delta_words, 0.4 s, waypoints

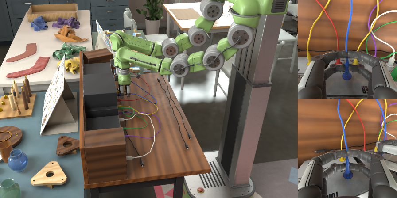R -156 913 1672, 5 96 -29, 17 -29 -94, 0, tips 18 -6 130, 18 6 130, -18 11 129, -18 -10 129. L -128 937 1543, -2 100 0, 19 0 -98, 0, tips 19 6 129, 18 -5 129, -18 -11 129, -18 10 129. Base. Camera 1022, 1 53 85, 100 -1 0

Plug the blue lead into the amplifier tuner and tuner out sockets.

R left 9 up 3 near 2 tipaway 0t500514489i500478483m500480486r500521486 L left 10 up 1 near 2 tipaway 0t500487490i500521484m500521485r500479486 B500500500
